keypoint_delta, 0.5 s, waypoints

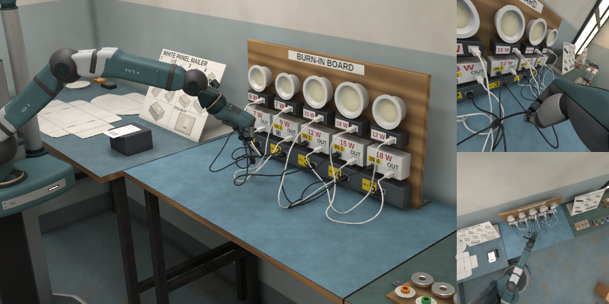R 22 641 1654, 16 94 30, 89 0 -46, 0, tips 14 40 124, 17 50 125, 7 45 63. Base. Camera 802, -2 38 93, 100 5 0

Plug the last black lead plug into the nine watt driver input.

R500500500t502513495i502488495m500500500 B500500500
